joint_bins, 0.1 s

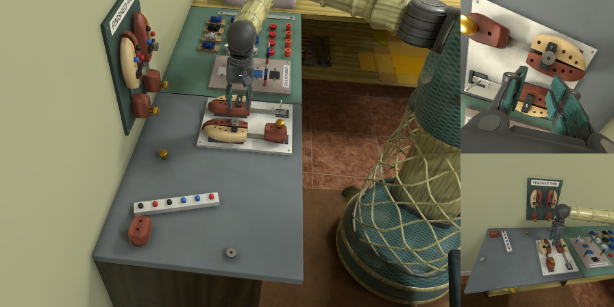R joints 98 92 84 118 -90 -93 -13, 534 -572 123, 0 0 -100, 63 -77 0, 44. Torso joints 590. Base. Camera 1350 99 953, -53 -46 -71, -66 75 2

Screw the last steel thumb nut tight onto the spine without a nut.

129 116 126 123 129 130 131 100 128 128 128 128
